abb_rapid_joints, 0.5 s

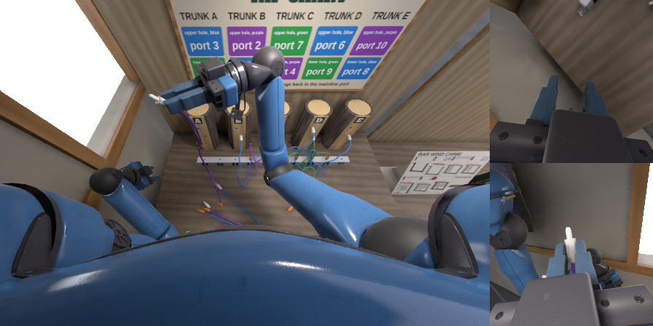R joints -24 39 118 96 -93 -23, 348 142 1514, -50 87 0, 87 50 0, 14. L joints 42 -8 140 19 -108 -90, 373 382 1119, 49 1 -87, -74 -53 -42, 36. Torso joints 831. Base. Head 0 62. Camera 95 0 1738, 47 0 -88, 0 -100 0
T_ROB_R: MoveAbsJ [-23.5,39.0,118.5,95.9,-92.7,-22.5], vmax, fine, tool0;
T_ROB_R: g_MoveTo 14.3;
T_ROB_L: MoveAbsJ [41.7,-8.2,140.0,19.4,-107.8,-89.7], vmax, fine, tool0;
T_ROB_L: g_MoveTo 36.2;
Set_torso [831.1];
Set_base [0.0,0.0,0.0];
Set_head [0.0,62.0];

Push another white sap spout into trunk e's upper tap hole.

T_ROB_R: MoveAbsJ [-23.4,49.5,116.5,96.3,-91.6,-14.1], vmax, fine, tool0;
T_ROB_R: g_MoveTo 0.0;
